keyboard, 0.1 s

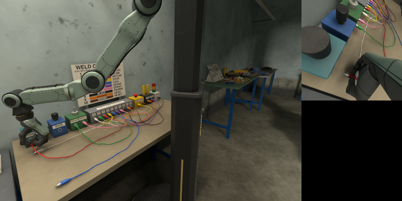R -616 424 626, -42 87 -26, 71 49 50, 0, tips 22 41 128, 25 68 130, 8 54 76, -14 51 68. Base. Camera 458, -1 30 95, 100 3 0

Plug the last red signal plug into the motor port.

> a2 f1 w3 x1
